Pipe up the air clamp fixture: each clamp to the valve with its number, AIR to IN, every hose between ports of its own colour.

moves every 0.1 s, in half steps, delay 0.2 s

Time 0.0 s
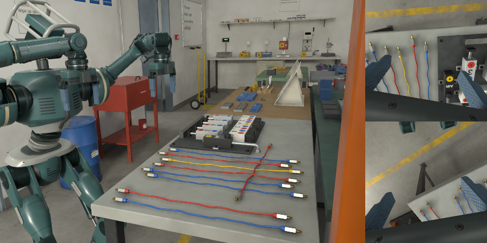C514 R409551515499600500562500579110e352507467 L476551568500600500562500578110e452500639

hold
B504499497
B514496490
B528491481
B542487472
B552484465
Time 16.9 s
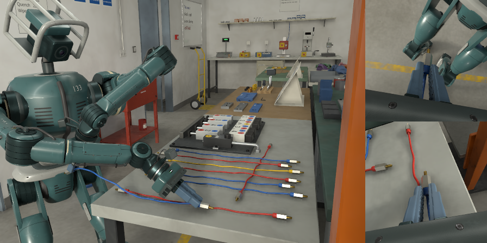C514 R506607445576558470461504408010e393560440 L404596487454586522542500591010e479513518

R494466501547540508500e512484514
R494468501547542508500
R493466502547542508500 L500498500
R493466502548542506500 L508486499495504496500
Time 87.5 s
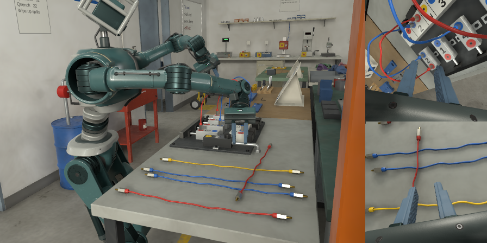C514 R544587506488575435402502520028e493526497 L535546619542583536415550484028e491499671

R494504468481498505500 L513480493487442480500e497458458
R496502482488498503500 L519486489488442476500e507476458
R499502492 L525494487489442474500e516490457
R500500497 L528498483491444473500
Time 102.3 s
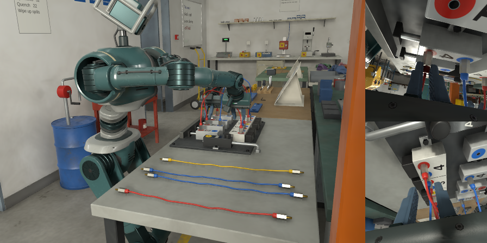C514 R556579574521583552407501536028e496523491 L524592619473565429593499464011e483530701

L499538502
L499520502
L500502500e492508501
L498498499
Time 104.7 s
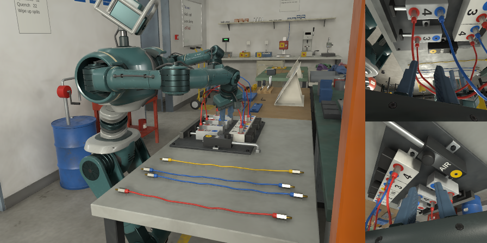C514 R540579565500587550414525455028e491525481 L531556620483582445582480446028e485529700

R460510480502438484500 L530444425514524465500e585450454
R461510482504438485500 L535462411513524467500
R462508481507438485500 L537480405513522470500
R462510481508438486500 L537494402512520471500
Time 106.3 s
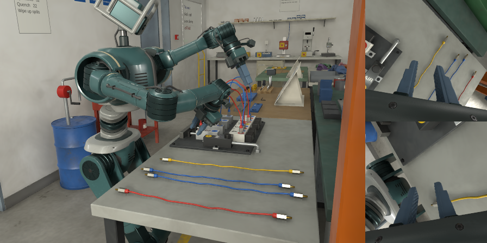C514 R506586549457581541565559453028e481541469 L560539543539588475503472404028e535497635

R462508481529444492500 L540500402512520471500
R462508481530444490500 L540498402511520469500
R462508481534446491500 L540498402511520469500
R462506481537448491500 L540498405512520471500
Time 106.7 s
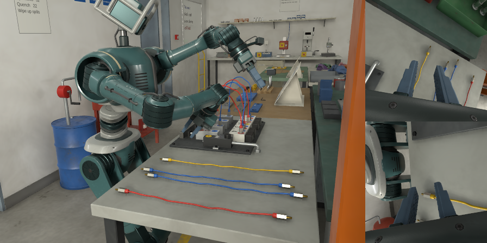C514 R498588544447576537581559496028e478546467 L568539522554581476484482403028e534496613

R462506481539450492500 L536498414512518474500
R463506482540452493500 L530500427510514477500
R463506482542454494500 L523500450505510484500
R463506482545454494500 L517500471503508490500
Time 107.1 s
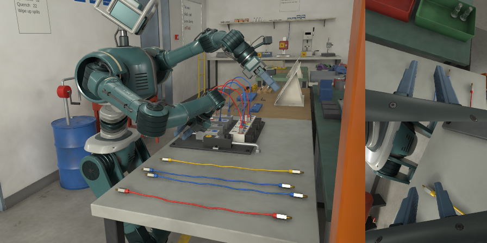C514 R490589540438570535577548542028e474551465 L575538502566571475468496405028e529499592

R463506482545452494500e483514492 L511500489
R463506482542452494500e492496491
R466506482539456495500e494490491
R468506483538460496500e497486490
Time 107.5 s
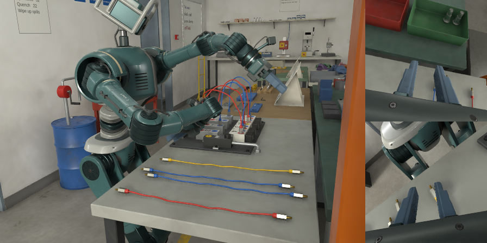C514 R482590536429562534558524578028e469556463 L578538496569567473463500407028e525502584

R477504487528470496500
R486502492518480496500 L500500500
R494502495508490499500
hold
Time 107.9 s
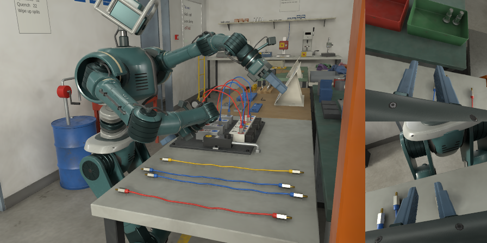C514 R476591533423556529536502593028e469554462 L578538496569567473463500407028e525502584

R500500500500500500500
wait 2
B500495500
B499488499
B499479498
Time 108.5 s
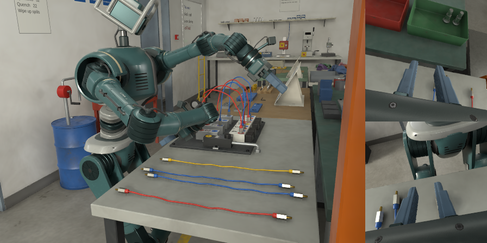C514 R475591533422556528533500594028e468554462 L578538496569567473463500407028e525502584

B499473498
B500470498
B500471498
B500474498
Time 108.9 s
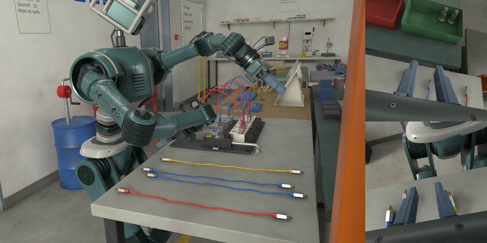C514 R472591526422556528534500594028e465554454 L574538488569567472463500407028e522502577

B499480498
B499488499
hold
hold
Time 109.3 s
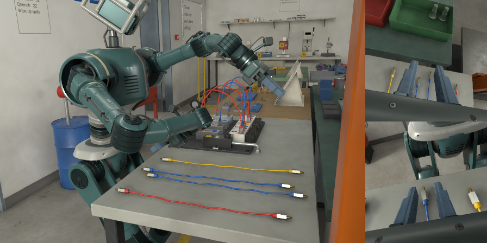C514 R468591515422556529535500594028e460554444 L570538477569567472462500407028e518502566

hold
hold
hold
hold
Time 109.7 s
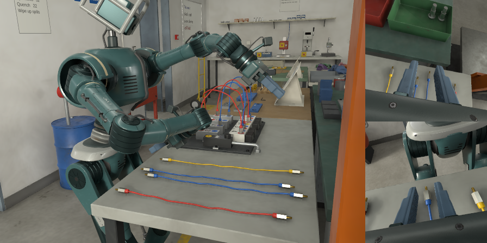C514 R468591514422556529535500594028e459554443 L570538476569567472463500407028e518502565

hold
L500516500
R500502497 L500538500
R500508497 L501570498
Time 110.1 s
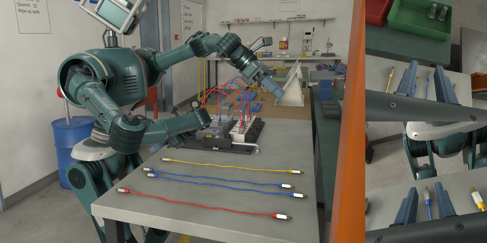C514 R467591514422556529535500594028e459554443 L569538476569567472462500407028e518502565

R500512497 L501598498
R498518499 L501620498
R498522499 L500628500
R500522500 L500630500501500498500
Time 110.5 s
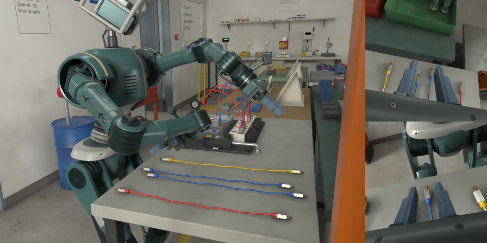C514 R467593514422556529535500594028e459555443 L570555476569567472462500407028e520508565

R502522501 L500630500
R500520500 L500622500
R500516500 L500610500
R500510500 L499582502
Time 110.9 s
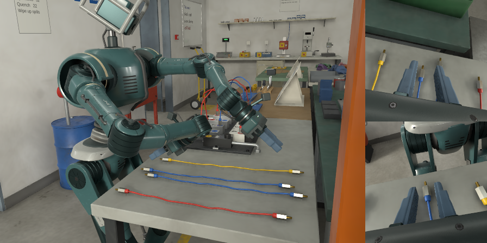C514 R467598514422556529535500594028e459557443 L570582476569567472462500407028e520522562

R500506500 L499550502
L500522500
hold
L500500500
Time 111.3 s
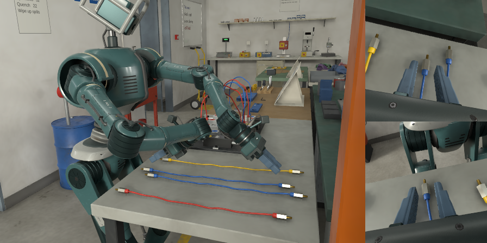C514 R467600514422556529535500594028e458558444 L570598476569567472462500407028e518534560

hold
R500500500 L500500500
R497508498 L502508497
R494518498 L504520495500498500500
R490532497 L505538494
R488542496 L506548492
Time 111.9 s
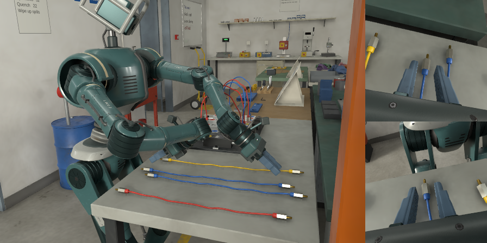C514 R467600513422556529535500594028e458558444 L570599475569567472462500407028e517535559

R492538497 L505542496
R497528500 L501528498
R499516502 L500516500
R500506500500500500472 L500508500500500500472
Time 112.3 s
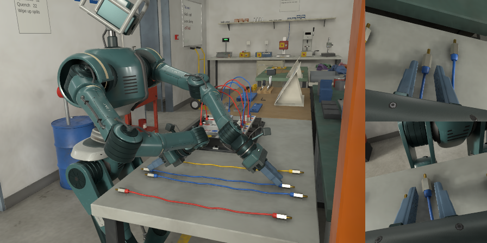C514 R465608513422556529535500594028e456561444 L571607474569567473463500407028e513542555

hold
R500500500
hold
hold
